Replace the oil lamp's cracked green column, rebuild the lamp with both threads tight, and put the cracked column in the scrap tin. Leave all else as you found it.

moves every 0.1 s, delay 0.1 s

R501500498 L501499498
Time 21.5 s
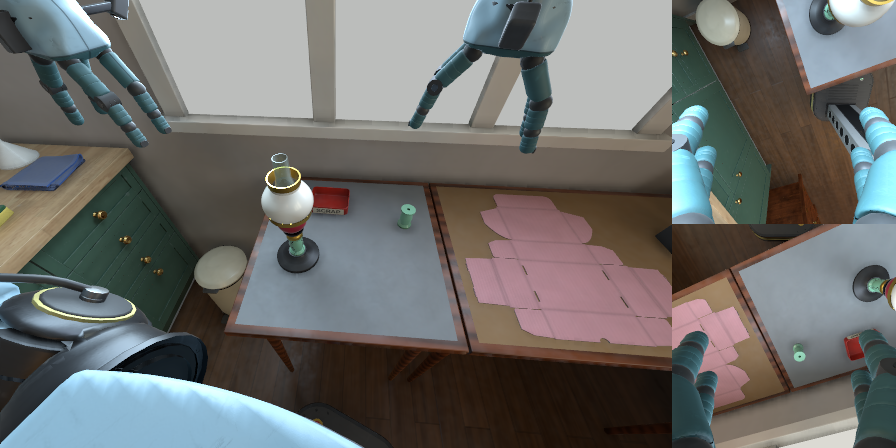C548 R541539329500600500410500543112t519434631i519566631m481566631r481434631e567504259 L422543336500600500590500457111t519566631i519434631m481434631r481566631e396507267 E526549

B501500503
B505500512
B510501525
B515501537
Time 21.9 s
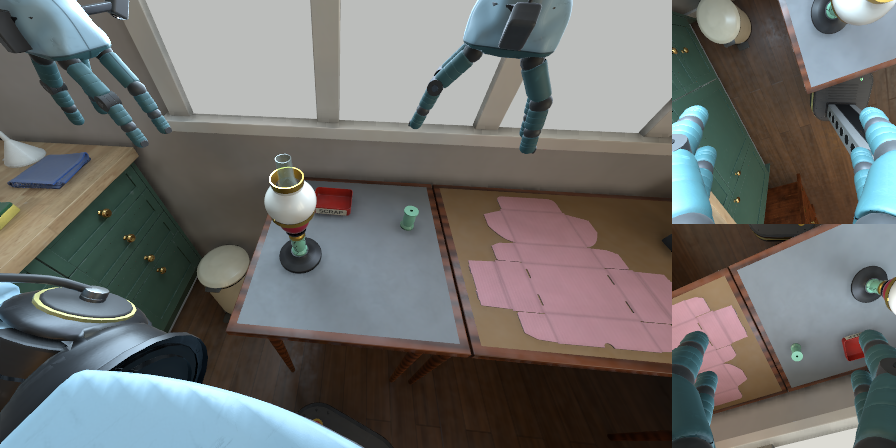C548 R542539329500600500410500543112t519434631i519566631m481566631r481434631e567504259 L422543337500600500590500457111t519566631i519434631m481434631r481566631e396507269 E526549

R500500501 B520501547
B524502556
B526503564
B528503570
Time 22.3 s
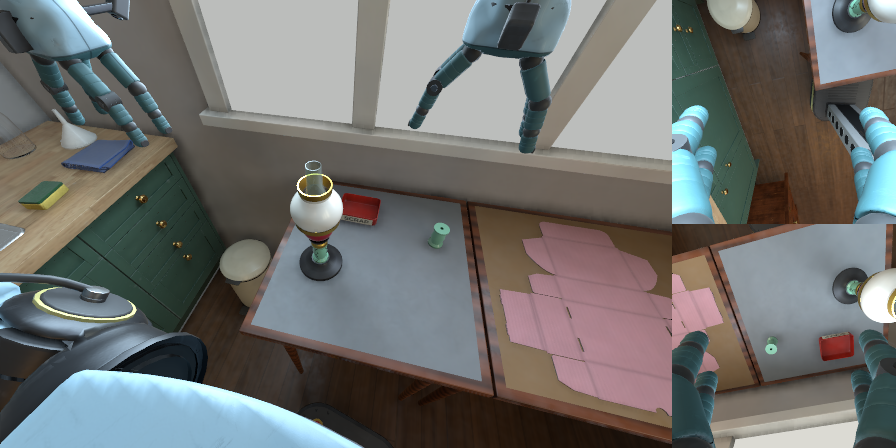C548 R541540329500600500410500543112t519434631i519566631m481566631r481434631e567505257 L422543337500600500590500457111t519566631i519434631m481434631r481566631e396507269 E526549

B530503574
B531503576
B531503576
B530503573
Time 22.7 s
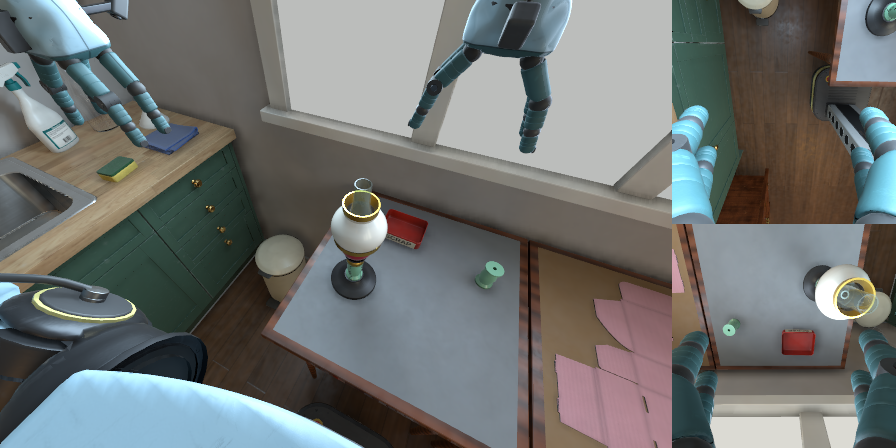C548 R541539329500600500410500543112t519434631i519566631m481566631r481434631e567504256 L422543337500600500590500457111t519566631i519434631m481434631r481566631e396507269 E526549

B528503569
B525503563
B522502555
B518501545
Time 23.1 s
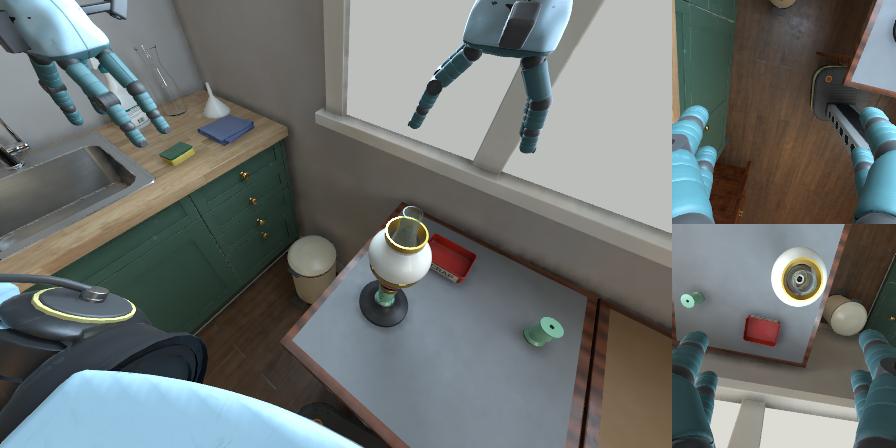C549 R541540329500600500410500543112t519434631i519566631m481566631r481434631e567504256 L422543336500600500590500457111t519566631i519434631m481434631r481566631e396507268 E526549

B514501534
B509501522
B504500510
hold
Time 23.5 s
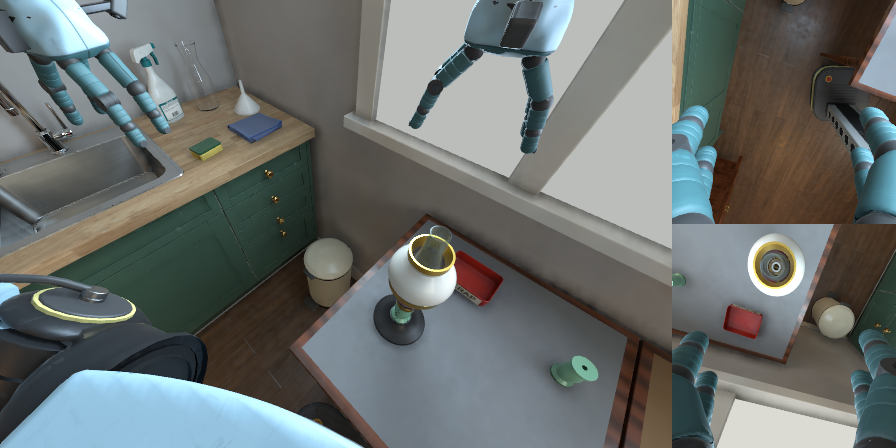C549 R541539329500600500410500543112t519434631i519566631m481566631r481434631e567504258 L422543336500600500590500457111t519566631i519434631m481434631r481566631e396507267 E526549

L500499497
hold
hold
hold
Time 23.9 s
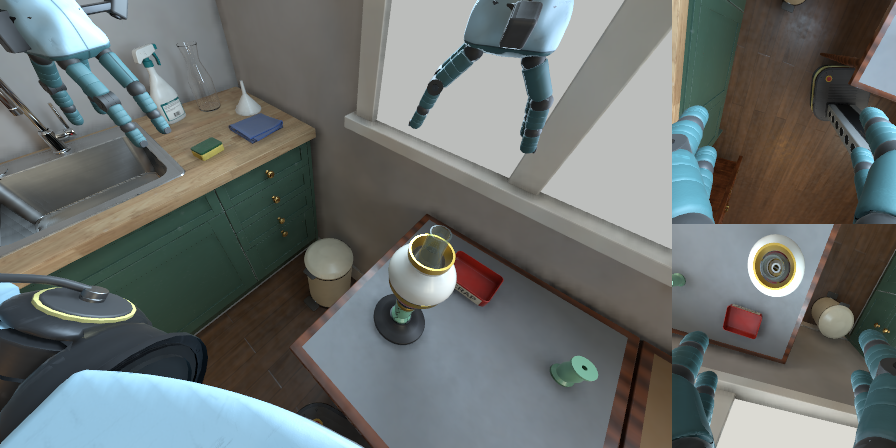C548 R541539329500600500410500543112t519434631i519566631m481566631r481434631e567504260 L422543336500600500590500457111t519566631i519434631m481434631r481566631e396507268 E526549

hold
hold
hold
E495501
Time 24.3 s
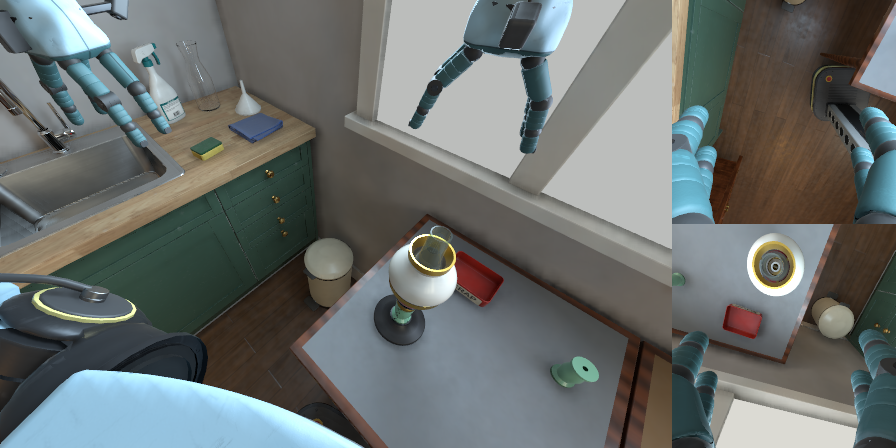C548 R541540329500600500410500543112t519434631i519566631m481566631r481434631e567504259 L422543336500600500590500457111t519566631i519434631m481434631r481566631e396507267 E526549

E476503
E445507
E412511
E384515
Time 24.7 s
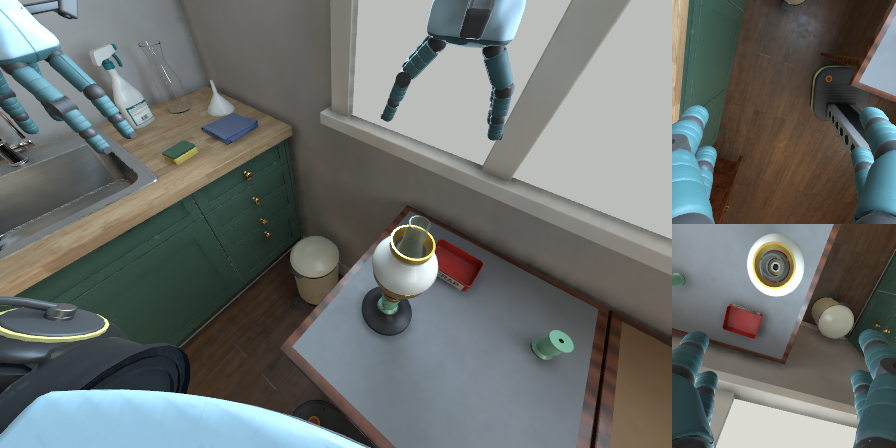C549 R533539333500600500406500534112t519434631i519566631m481566631r481434631e564504266 L413543329500600500594500466111t519566631i519434631m481434631r481566631e393507258 E520550

E369517
E368517
E383515
E410512
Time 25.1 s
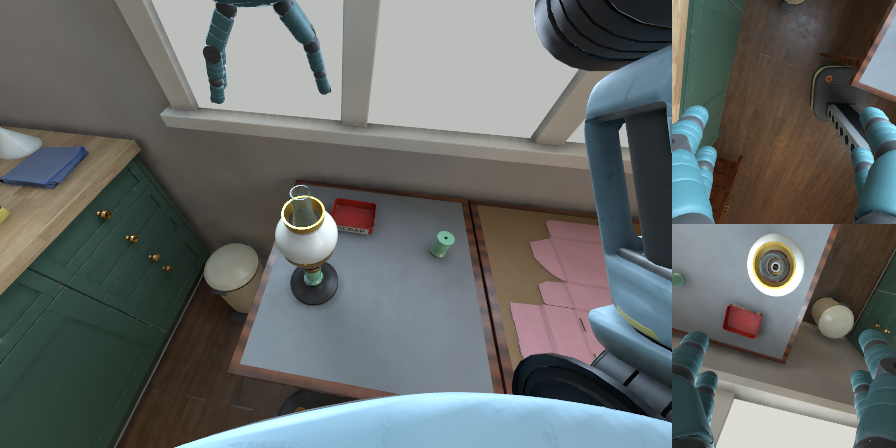C553 R471538335500600500403500476112t519434631i519566631m481566631r481434631e535503298 L374541265500600500597500524111t519566631i519434631m481434631r481566631e397506195 E486554

E445507
hold
hold
hold
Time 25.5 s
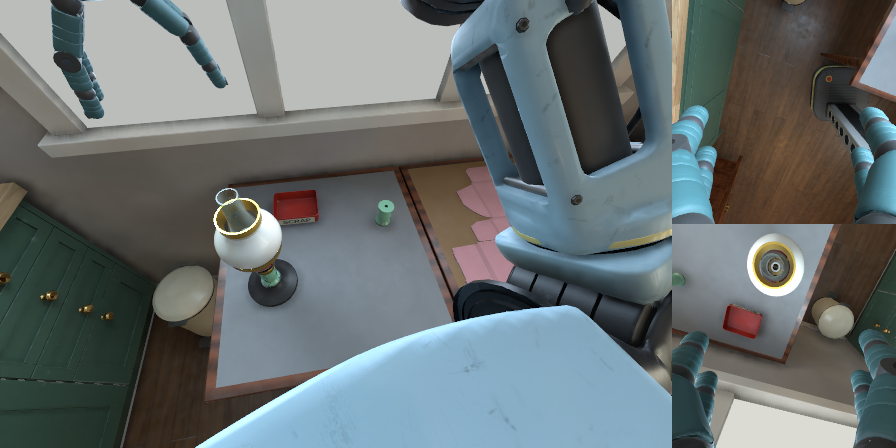C555 R447538326500600500412500452112t519434631i519566631m481566631r481434631e518502305 L370541234500600500588500548111t519566631i519434631m481434631r481566631e410505172 E472556

hold
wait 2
R506508495500503500500
R510517489500506500500t500506500i500494500m500494500r500506500
R517529482500513500500t500512500i500488500m500488500r500512500
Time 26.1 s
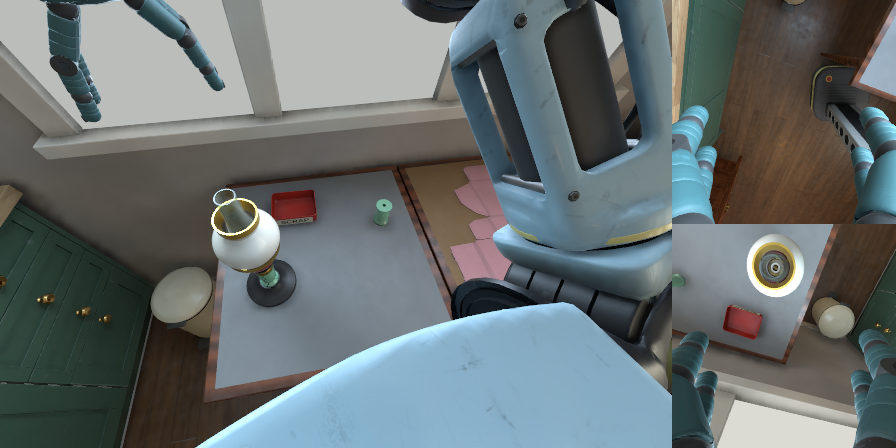C555 R447539325500600500412500453112t519434631i519566631m481566631r481434631e518502305 L370541233500600500588500548111t519566631i519434631m481434631r481566631e410505171 E472556

R521536477500519500500t500512500e532495513
R524541474500524500500t500511500i500489500m500489500r500511500e531495511
R523541474500524501500t500511500i500489500m500489500r500511500e528498511
R520535477499520500500t500511500i500489500m500489500r500511500e521501511
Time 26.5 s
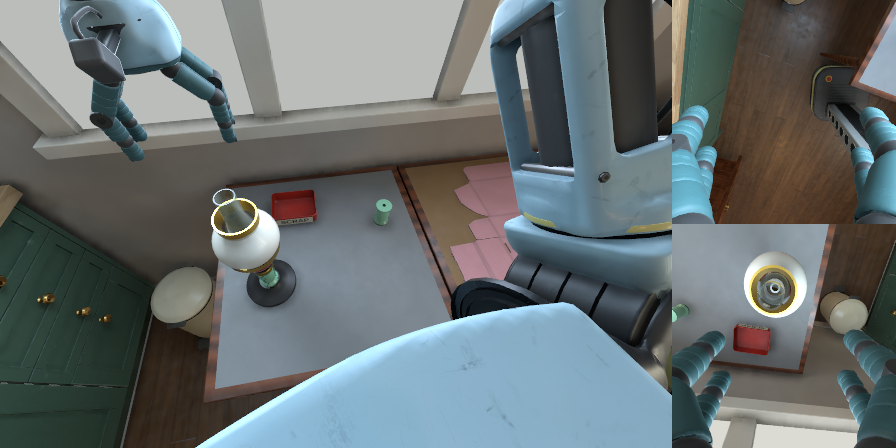C555 R452551318500600501404500473088t519449631i519553631m481553631r481447631e527500309 L370541233500600500588500548111t519566631i519434631m481434631r481566631e410505171 E472556

R515526482499515500500t500511500i500489500m500489500r500511500e514503509
R510515489t500511500i500490500m500490500r500510500
R506508494t500511500i500489500m500489500r500511500
Rt500511500i500489500m500489500r500511500
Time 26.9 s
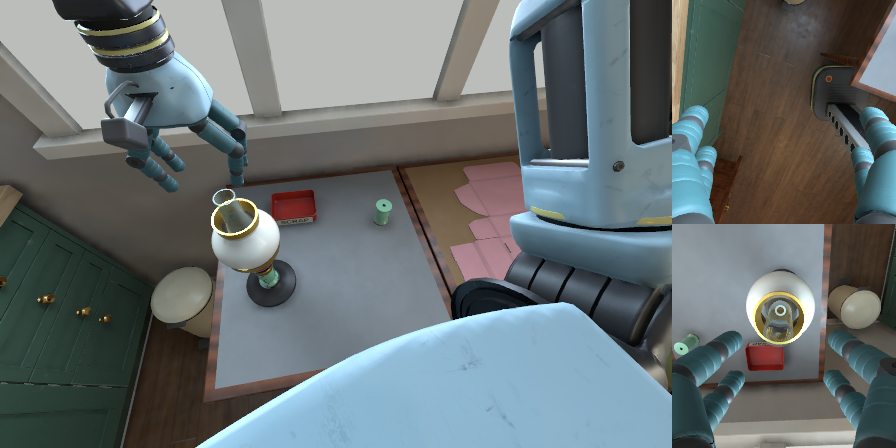C555 R457559313500600500401500489062t519462631i519541632m481541632r481459632e533500311 L370541233500600500588500548111t519566631i519434631m481434631r481566631e410505171 E472556

Rt500512500i500489500m500489500r500511500
Rt500505499i500488499m500488499r500512499
Rt500505499i500494499m500494499r500506499
Ri500494500m500494500r500506500
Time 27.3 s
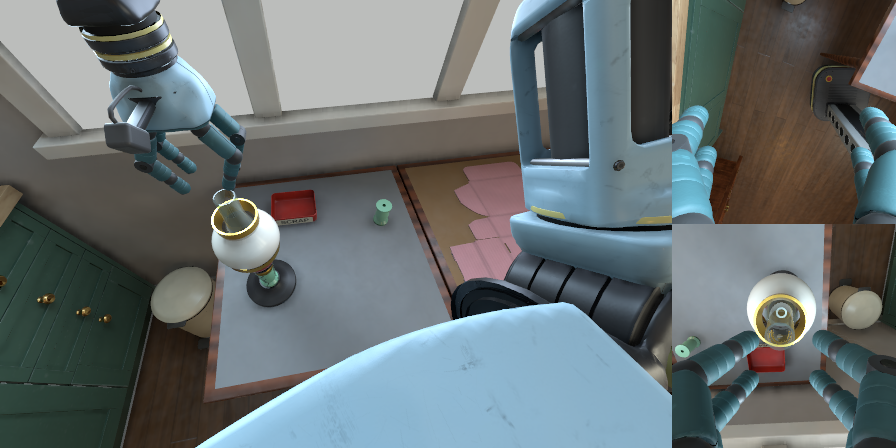C555 R457559312500600500401500489039t519473631i519528631m481528631r481472631e534500312 L370541233500600500588500548111t519566631i519434631m481434631r481566631e410505171 E472556

Rt500506499i500494498m500494498r500506498
R503499500t500501500i500498500m500498500r500502500
Rt500505499i500491498m500491498r500509498
Rt500499501i500501501m500501501r500499501
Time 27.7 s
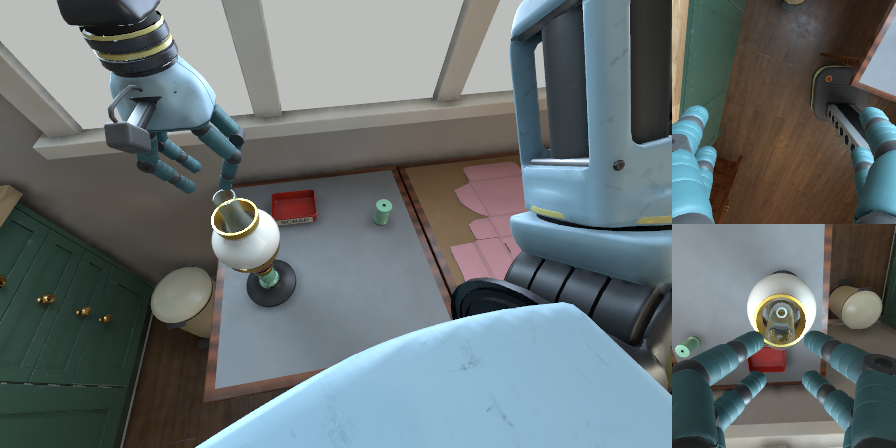C555 R457559312500600500401500489030t519477630i519523630m481523630r481477630e534500312 L370541233500600500588500548111t519566631i519434631m481434631r481566631e410505171 E472556

hold
Rt500497501
hold
hold
R503509497
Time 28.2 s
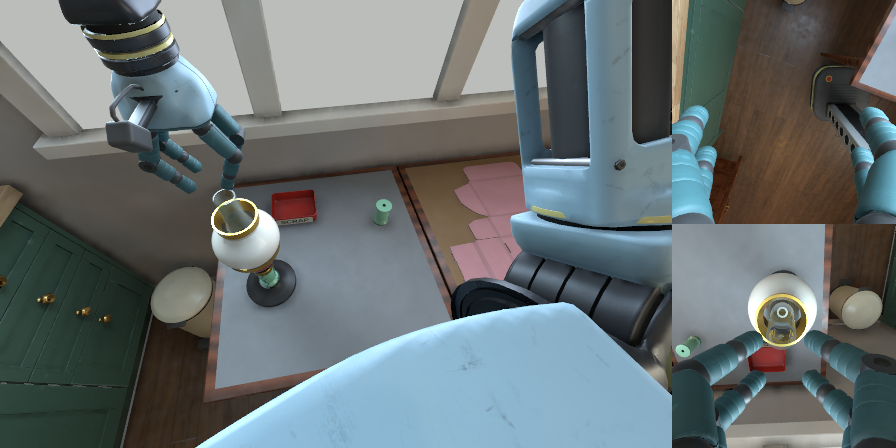C555 R457559312500600500401500489031t519476631i519524631m481524631r481476631e534500312 L370541233500600500588500548111t519566631i519434631m481434631r481566631e410505171 E472556

R505518496
R505528496
R504533498e498506505
R502534499
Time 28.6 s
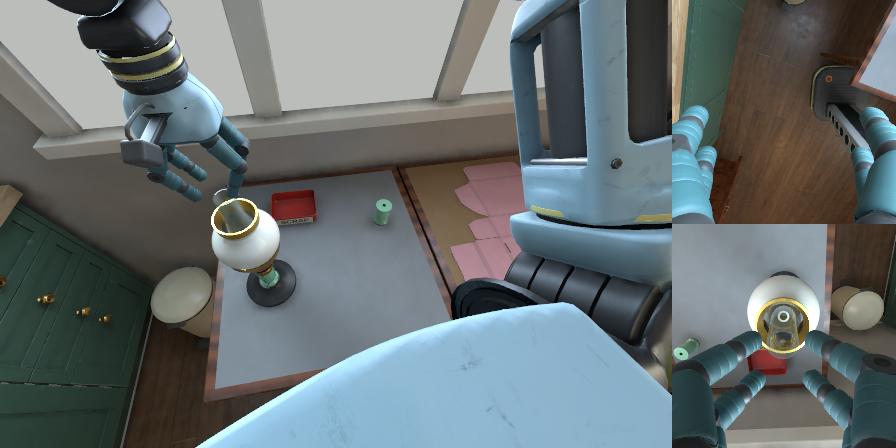C555 R458564312500600500401500489032t519476631i519524631m481524631r481476631e534501313 L370541233500600500588500548111t519566631i519434631m481434631r481566631e410505171 E472556

R502532499t500505500i500495500m500495500r500505500
R502526499
R502519499t500510500i500489500m500489500r500511500
R502512500t500502499i500496499m500496499r500504499
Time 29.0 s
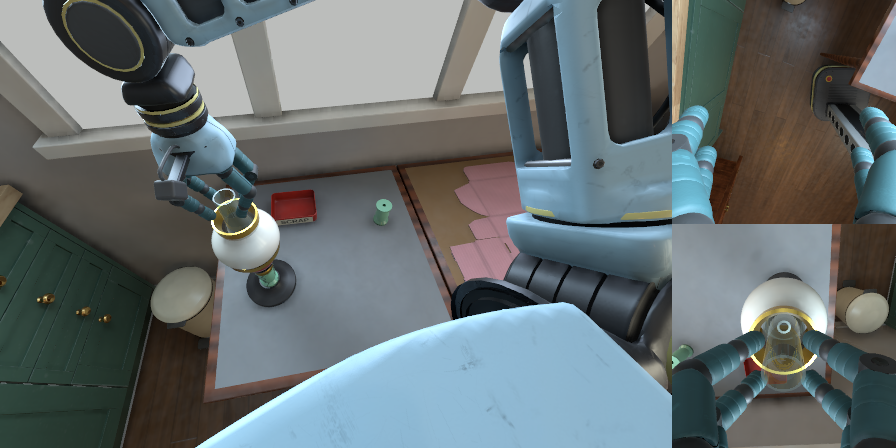C555 R458575311501600500401501489026t519479631i519521631m481521631r481479631e533503315 L370541233500600500588500548111t519566631i519434631m481434631r481566631e410505171 E472556

Rt500506498i500491497m500491497r500509497
Rt500505500i500495500m500495500r500505500
Rt500503501i500497501m500499501r500504501
Rt500498501i500501501m500501501r500499501
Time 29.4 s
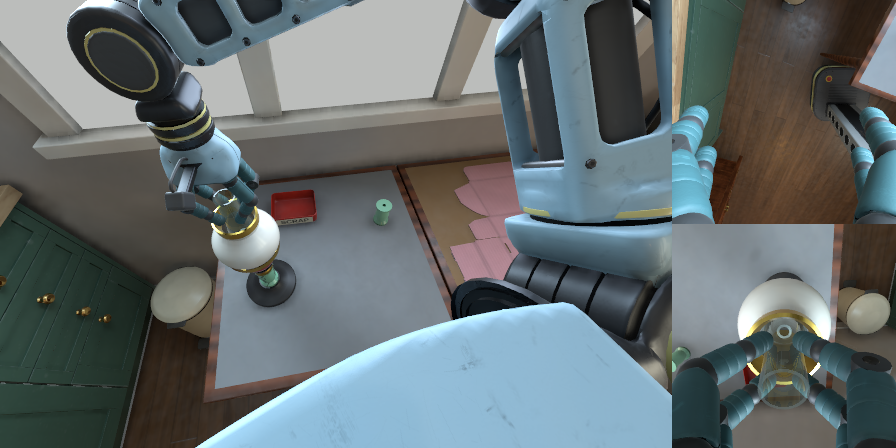C555 R458578311500600500401500489012t519485630i519514630m481514630r481486630e533504315 L370541233500600500588500548111t519566631i519434631m481434631r481566631e410505171 E472556

Rt500501499i500496498m500495498r500504498
Rt500505497i500491495m500490495r500509495
Rt500505498i500491496m500491496r500508496
Rt500502499i500495498m500494498r500505498
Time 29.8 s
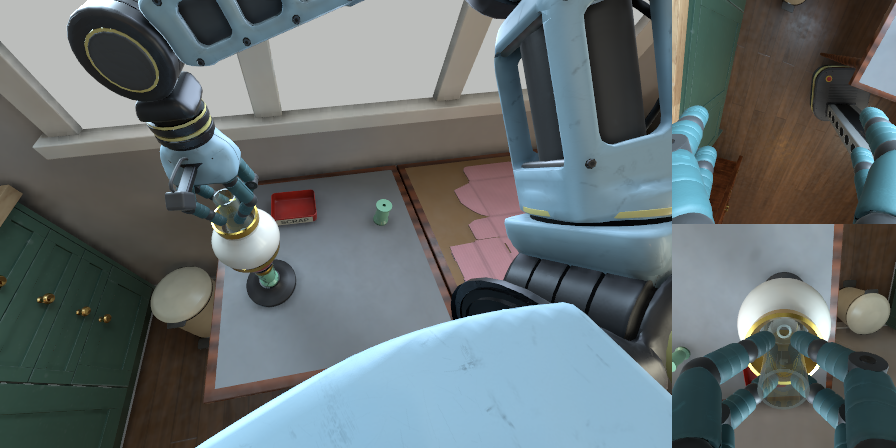C555 R458578312500600500401500489010t519486630i519512630m481513630r481488630e533504315 L370541233500600500588500548111t519566631i519434631m481434631r481566631e410505171 E472556

Rt500502499
R502498499i500495498r500505498
R502496499r500506498
R501494499t500503499m500494498
R501493499i500494497m500493497r500507497
R501492499t500504499i500492497m500492497r500508497
R502492500t500505498r500509496
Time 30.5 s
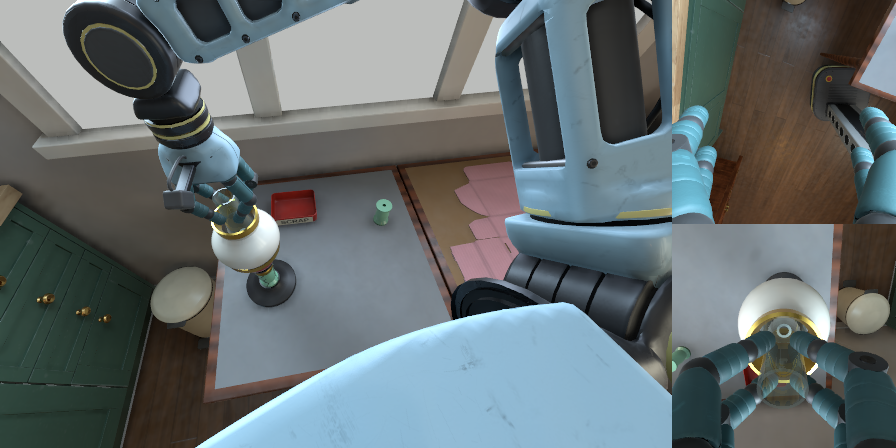C555 R458577311500600500401500489010t519486630i519512630m481512630r481487630e533504315 L370541233500600500588500548111t519566631i519434631m481434631r481566631e410505171 E472556

R502492500
R502493500
hold
Rm500492497
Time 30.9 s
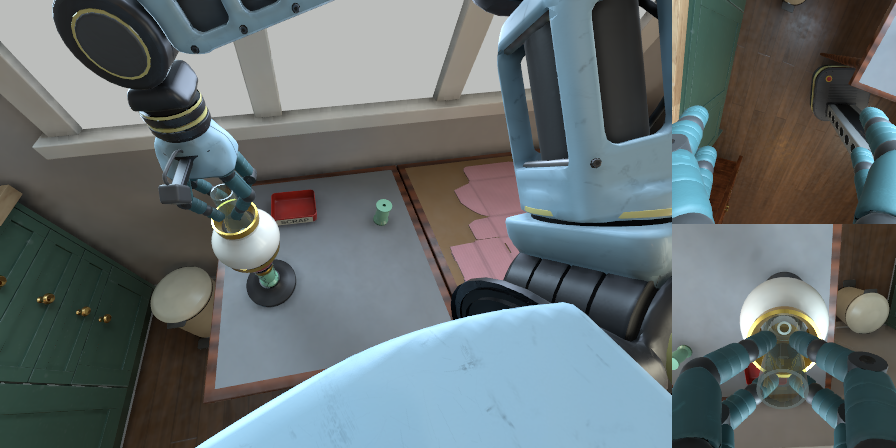C555 R458575312500600500401500489009t519487630i519512630m481512630r481488630e533504315 L370541233500600500588500548111t519566631i519434631m481434631r481566631e410505171 E472556

hold
hold
R501493499500502500500
R502486499500506500500e501493494
R502474499500513500500e502489490
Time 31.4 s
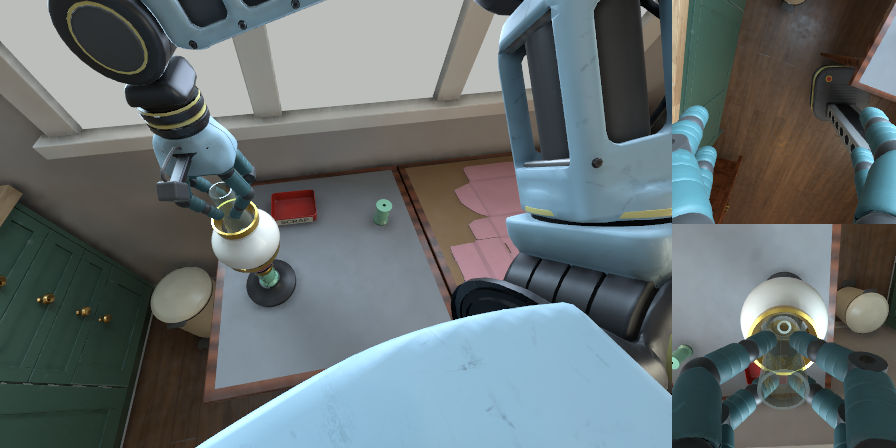C555 R458574312500600500401500490009t519487630i519512630m481512630r481488630e533503315 L370541233500600500588500548111t519566631i519434631m481434631r481566631e410505171 E472556

R502464499500519500500e503486486
R501454499500523500500e503486485
R502448499500525500500e504490490
R508454502500526500500e508492494
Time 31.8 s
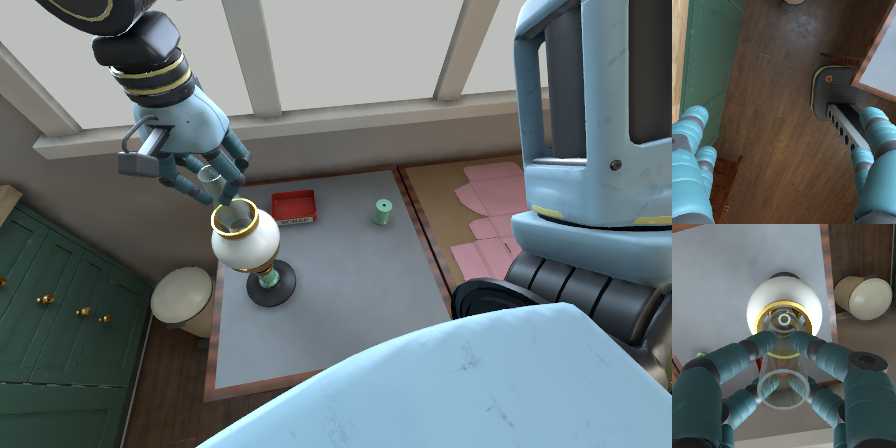C555 R458564312500600500400500508009t519487630i519512630m481512630r481488630e534499311 L370541233500600500588500548111t519566631i519434631m481434631r481566631e410505171 E472556

R517467505500526500500e515494498
R532487510500526500500e529500507
R546505514500526500500e542504511
R555520518500526500500
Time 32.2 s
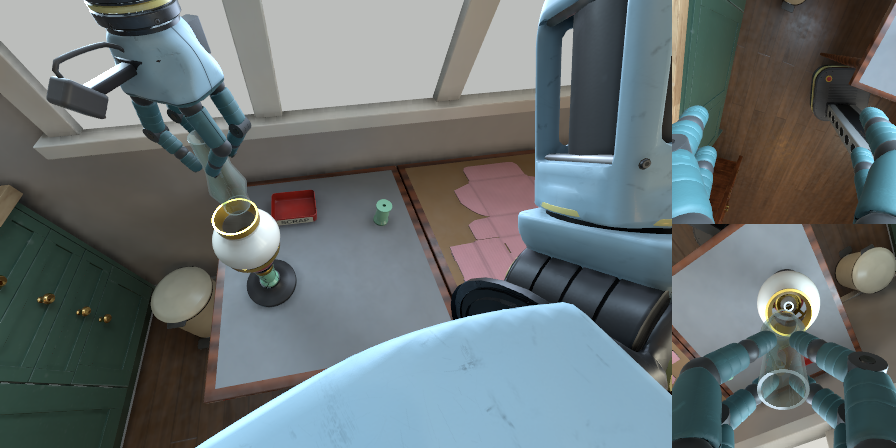C555 R462552313500600500407500536009t519487630i519512630m481512630r481488630e539497310 L370541233500600500588500548111t519566631i519434631m481434631r481566631e410505171 E472556

R559531519500526500500
R558538518500526500500e553519513
R556542517500526499500e551523512
R554545516500526499500e549529513
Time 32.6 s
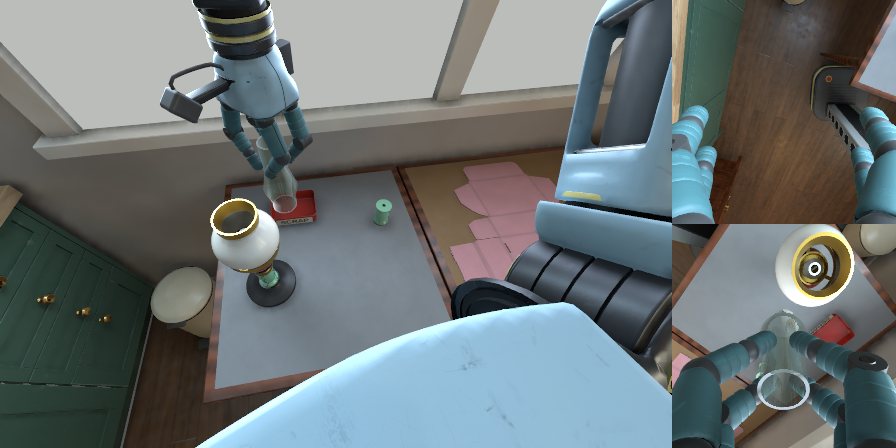C555 R480560319499600500421499562009t519487630i519512630m481512630r481488630e556501315 L370541233500600500588500548111t519566631i519434631m481434631r481566631e410505171 E472556

R553547516500526499500e548535512
R551550515500526499500e547542512
R550551515500526499500e546548510
R548553514500526500500e544554507
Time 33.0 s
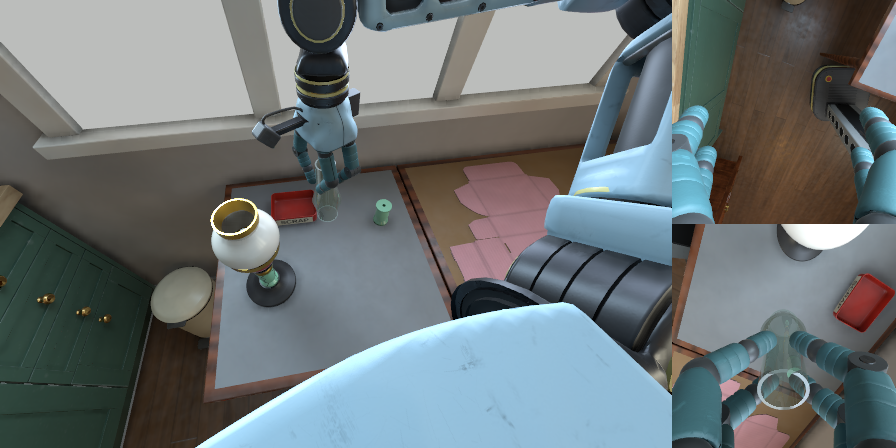C555 R497575325500600500443500582009t519487630i519512630m481512630r481488630e573512319 L369541233500600500588500548111t519566631i519434631m481434631r481566631e410506171 E472556

R545555514500526500500e542559503
R543558513501526499500e538557498
R540560512501526499500e533552493
R537562511501526499500e527545490
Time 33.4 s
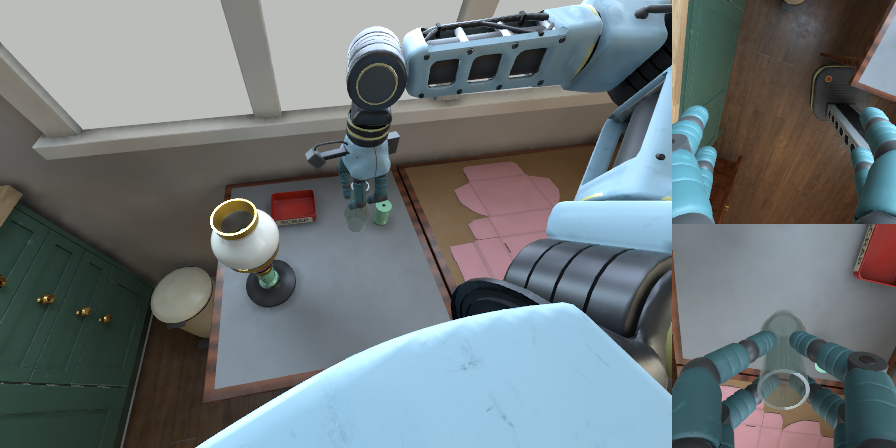C555 R511593330499600499469500595009t519487630i519512630m481512630r481488630e587530320 L369541233500600500588500548111t519566631i519434631m481434631r481566631e409506171 E472556

R532563509500526499500e521539490
R525564507500526499500
R518561505501525500500t499503499i501492497m501492496r501508497
R511550503501521500500
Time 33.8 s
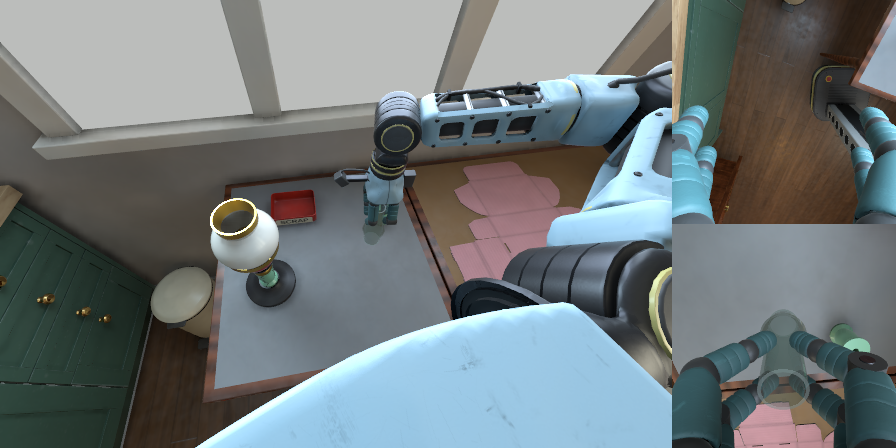C555 R521614334500600499498501600009t519487630i519512630m481512630r481488630e594543318 L369540233500600500588500548111t519566631i519434631m481434631r481566631e409505171 E472556

R506536501501515500500
R502521499
hold
hold
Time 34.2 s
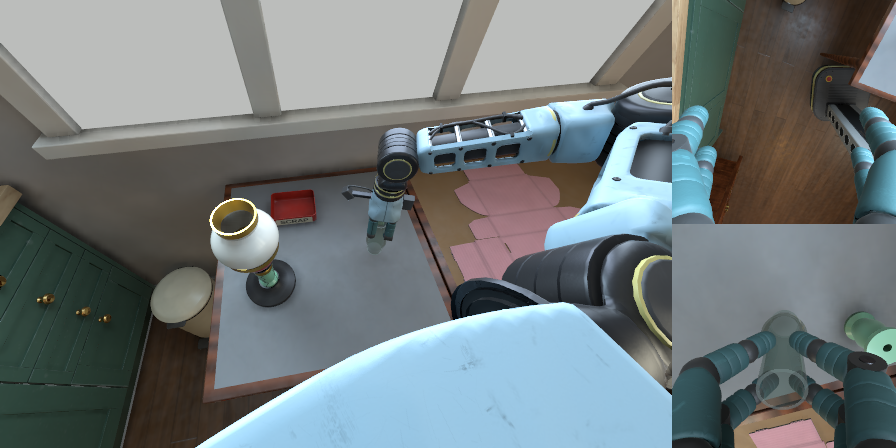C555 R524627334500600500518500598009t519486630i519512630m481512630r481488630e594547318 L369540233500600500588500548111t519566631i519434631m481434631r481566631e409505171 E472556

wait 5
R500499499
hold
hold
R500506500
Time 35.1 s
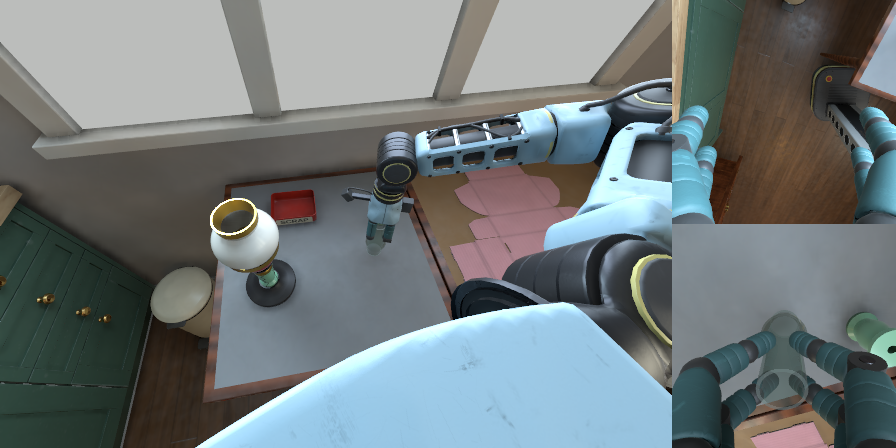C555 R524628334500600500518500598009t519486630i519512630m481512629r481488630e594547318 L369540233500600500588500548111t519566631i519434631m481434631r481566631e409505171 E472556

R500512500i501494498m501494498r501506498
R500512499t500501499i500498499m500498499r500502499
Rt500499500i500501500m500501500r500499500
R501502499t500497500i500503500m500503500r500497500
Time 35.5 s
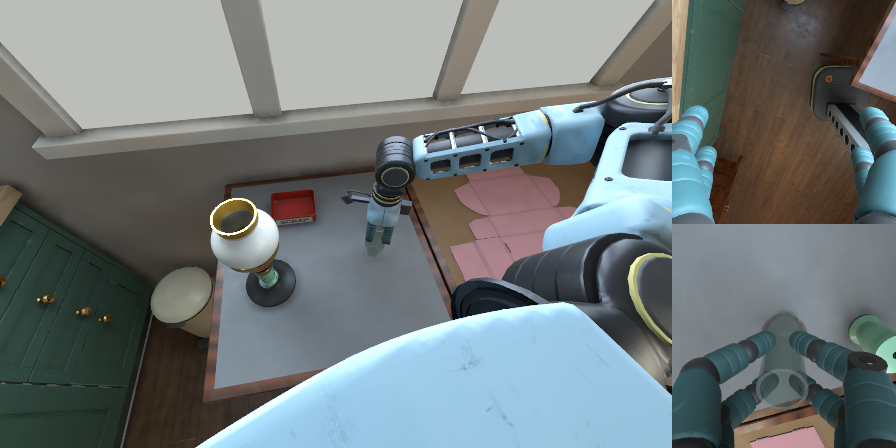C555 R524631334500600500518500598010t519486630i519512630m481512630r481487630e593547319 L369540233500600500588500548111t519566631i519434631m481434631r481566631e409505171 E472556

Rt500495500i500505500m500505500r500495500
Rt500490501i500511501m500510501r500490501
Rt500492501i500512501m500510501r500489501
Rt500495501i500508501m500507501r500493501
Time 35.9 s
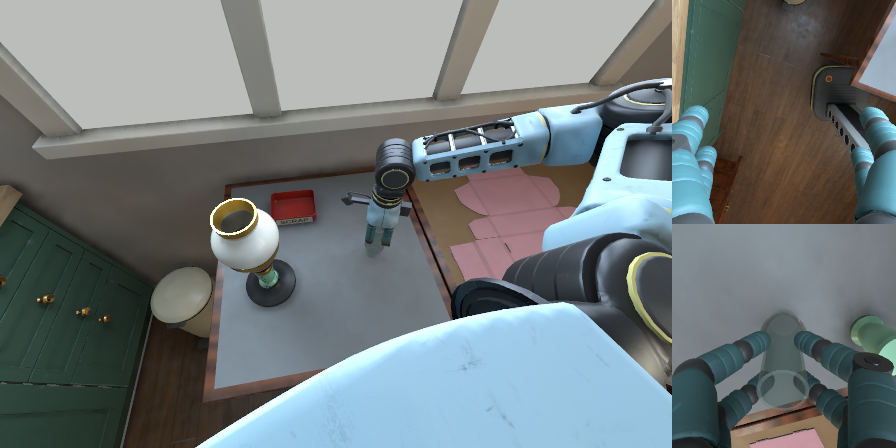C555 R524632334500600500518500598020t519481630i519517630m481517630r481483630e593548319 L369540233500600500588500548111t519566631i519434631m481434631r481566631e409505171 E472556

Ri500503500
R501495499
R501486499
R500475499
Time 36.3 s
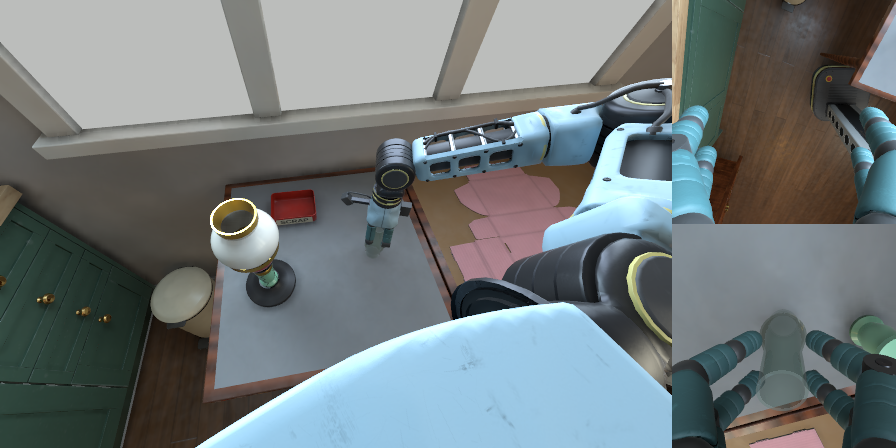C555 R524631334500600500518500598032t519476631i519524631m481524631r481476631e593548319 L369540233500600500588500548111t519566631i519434631m481434631r481566631e409505171 E472556

R500463499
R499452499t500488500i500512500m500513500r500488500
R497442498t500476500i500524500m500525500r500476500
R491436496t500466500i500535500m500535500r500466500
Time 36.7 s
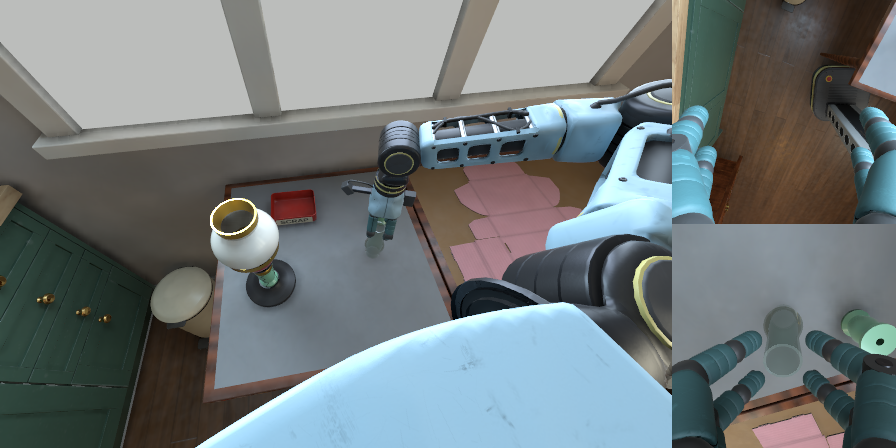C555 R523621334500600500518500598035t519474631i519526631m481525631r481474631e596546317 L369540233500600500588500548111t519566631i519434631m481434631r481566631e409505171 E472556

R484435493t500471500i500530500m500530500r500470500
R476437490t500482500i500522500m500523499r500477499
R468441488t500490499i500513499
R460446485
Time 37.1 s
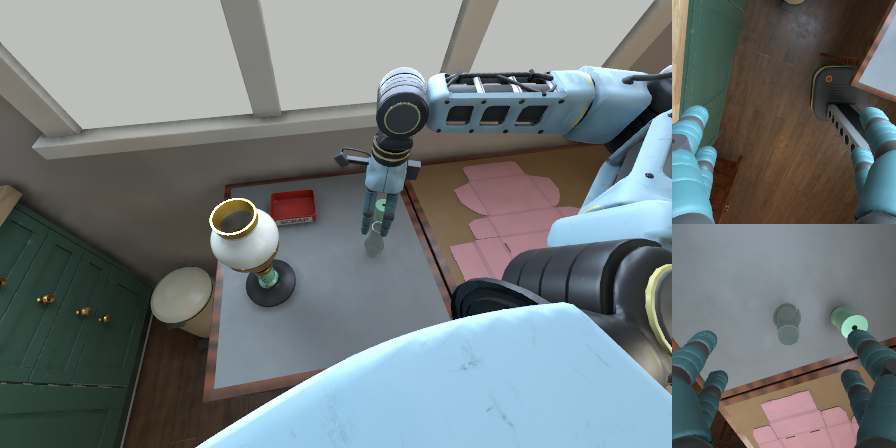C555 R519601333500600501518500598105t519439632i519560632m481560632r481440632e594542318 L369540233500600500588500548111t519566631i519434631m481434631r481566631e409505171 E472556

R453452482
R448458480e449463520
R443464479
R441469479
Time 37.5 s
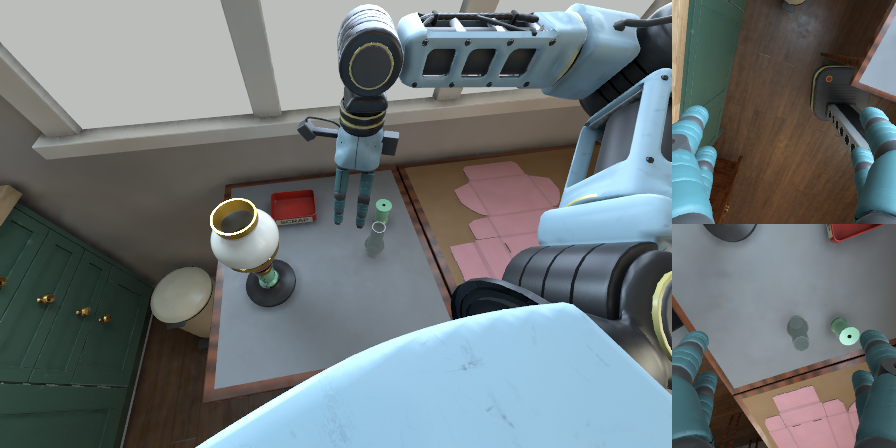C555 R505584328500600500518500598112t519434631i519566631m481566631r481434631e581532324 L369540233500600500588500548111t519566631i519434631m481434631r481566631e409505171 E472556

R438475477
R437480477
R436485476
R436490476e433484497
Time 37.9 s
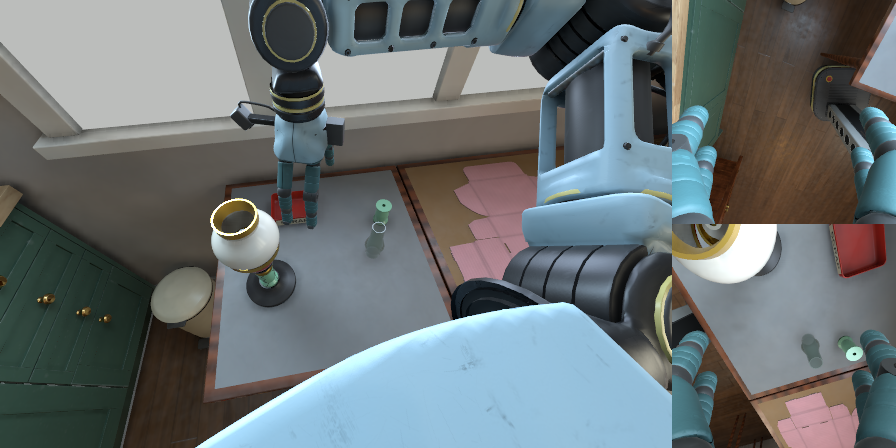C555 R486576321501600500518500598112t519434631i519566631m481566631r481434631e561522328 L369541233500600500588500548111t519566631i519434631m481434631r481566631e410506171 E472556

R437495476
R444501479
R456507484
R471508489
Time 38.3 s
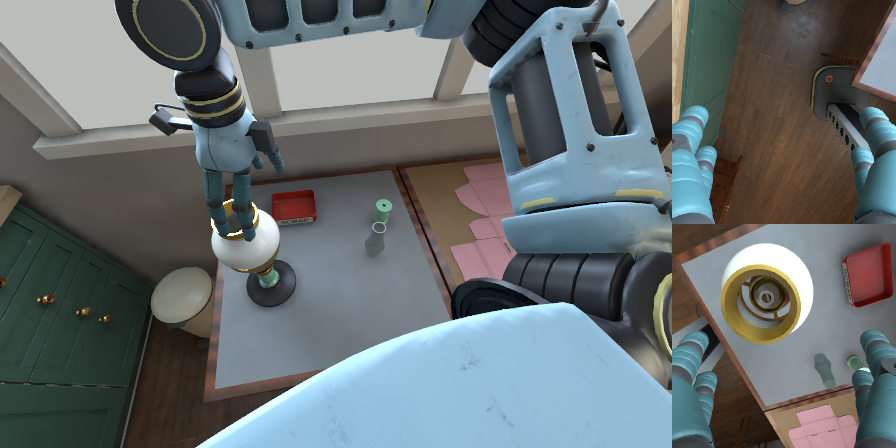C555 R465573314501600500518500598112t519434631i519566631m481566631r481434631e541518327 L370541233500600500588500548111t519566631i519434631m481434631r481566631e410505171 E472556

hold
hold
R500501499
hold
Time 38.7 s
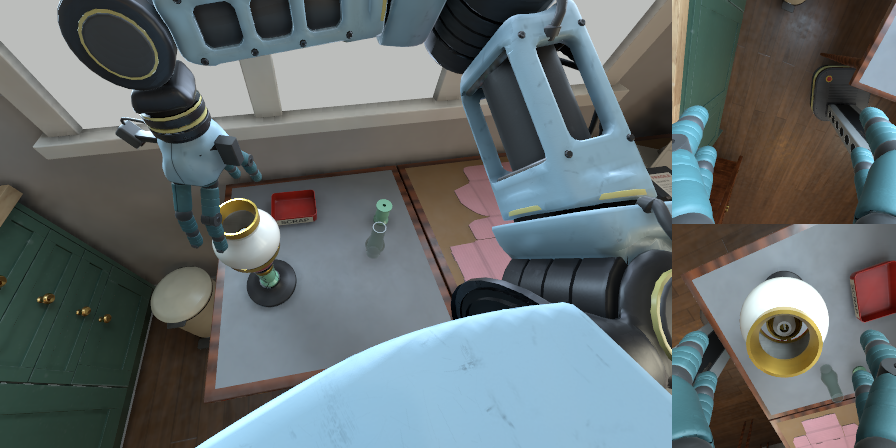C555 R458575311501600500518500598112t519434631i519566631m481566631r481434631e533519326 L370541233500600500588500548111t519566631i519434631m481434631r481566631e410505171 E472556

hold
R501510500
R501521501
R502531501
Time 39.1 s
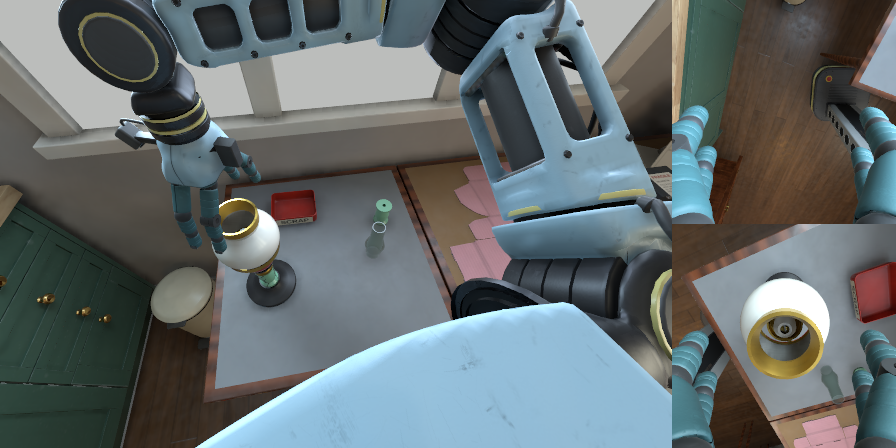C555 R458576311500600500518500598112t519434631i519566631m481566631r481434631e533519326 L370541233500600500588500548111t519566631i519434631m481434631r481566631e410506171 E472556

R502536500e497510504
R502536499e496511504
R502535499t500504500i500495500m500495500r500504500
R502528499t500505501i500493502m500493502r500507502
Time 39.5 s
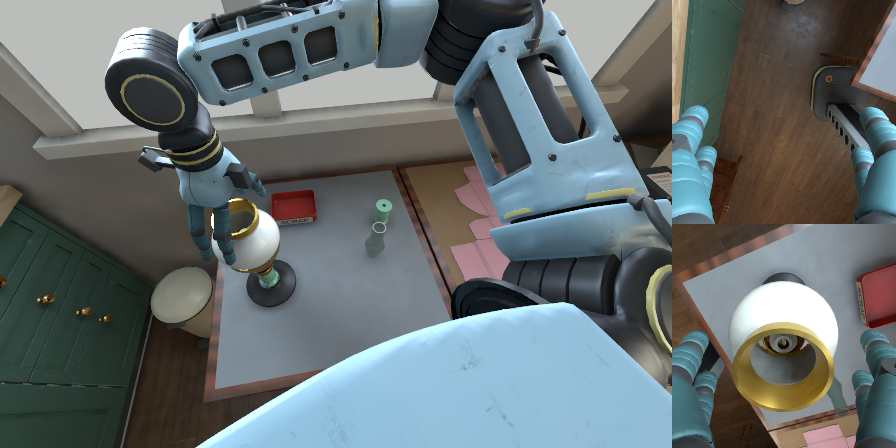C555 R458587312500600500518500598112t519434631i519566631m481566631r481434631e532523327 L370541233500600500588500548111t519566631i519434631m481434631r481566631e410505171 E472556

R502521499t500505500i500495500m500495500r500505500
R502512500t500505500i500490500m500490500r500510500
R502506500500499500500t500504500
Rt500505500i500497499m500497499r500503499
